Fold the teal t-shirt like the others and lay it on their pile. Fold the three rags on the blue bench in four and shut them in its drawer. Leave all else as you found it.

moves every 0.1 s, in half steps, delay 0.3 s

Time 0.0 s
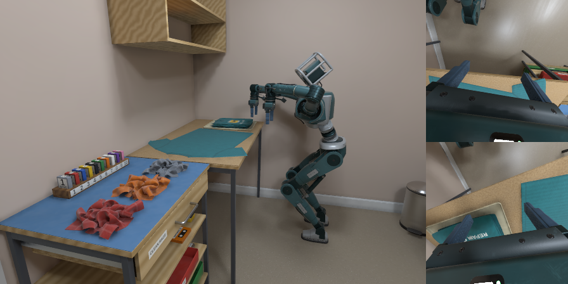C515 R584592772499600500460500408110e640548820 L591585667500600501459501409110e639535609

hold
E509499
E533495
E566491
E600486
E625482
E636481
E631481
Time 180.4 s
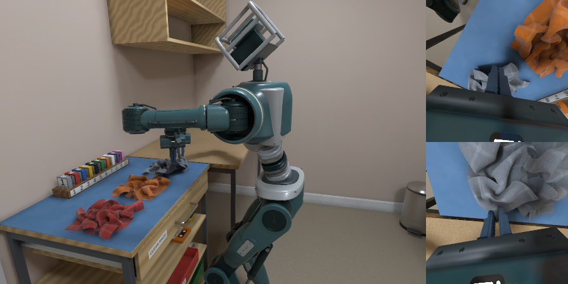C515 R455612586497600500400497497009e522556623 L452602540494598517402497481002e438537457

R514438512500512500500 L499450503493518499500e503466512
R514438512500512500500 L499448503493516499500
R514438512500512500500 L499450503494516501500
R514438512500512500500 L498450505494516501500
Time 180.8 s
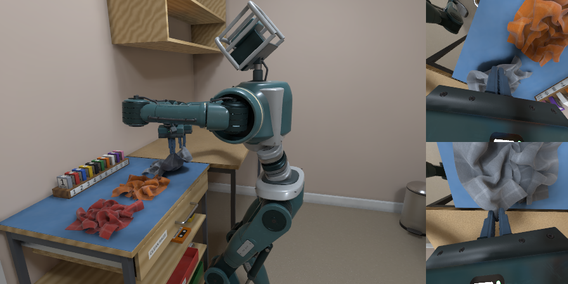C515 R458599588499600500400499506009e523550625 L451591540497599513400498497002e438531459

R514438513500512500500 L499450507494516501500
R513438514500512500500 L499450507494516501500
R513438514500510500500e510460509 L499450507494516501500
R513438514500510500500e513452510 L497452508494516501500
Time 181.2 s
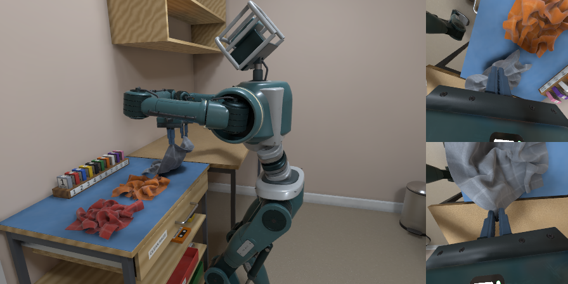C515 R461585591499600500401499515009e526545628 L451580541499600508400498509002e439525461

R515440515499512498500e514450507 L499452509494516501500e505486511
R513444514499512498500e513452505 L499456509496514500500e509472516
R512450512500510500500e515458504 L497460508496512500500
R509460511500508500500e512462502 L498470505496510500500
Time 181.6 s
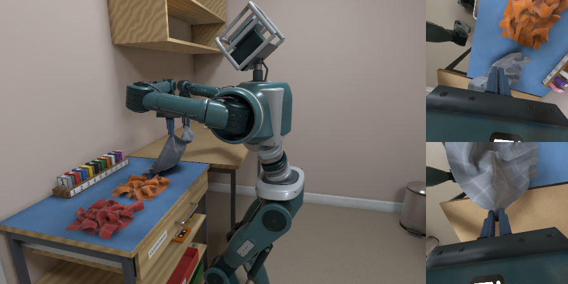C515 R464572594499600500403499523010e528537629 L451570543499600504402499521002e440520465

R506472508e509472501 L500478504497506499500
R502486504500502500500 L499488503498504501500
hold
L500502500500500500500
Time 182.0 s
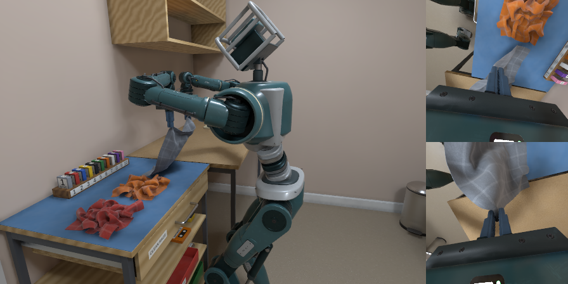C515 R466564596499600500404499529010e531528630 L451562544500600501404500528002e442515468

R500500500
hold
hold
hold
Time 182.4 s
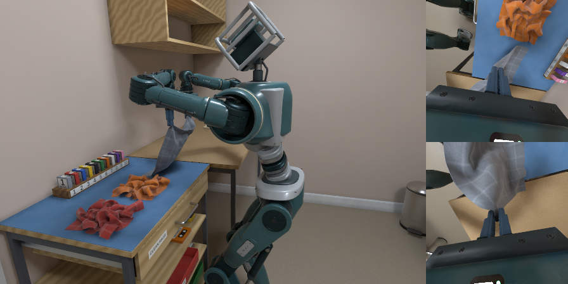C515 R467562597499600500404499530010e531526630 L451561544500600500404500529002e443514469

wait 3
R506494504 L504492500
R513486505 L510486498
R522474510e522480506 L517476495
R527468512e529472507 L521470493
R532462514e531474506 L525464492
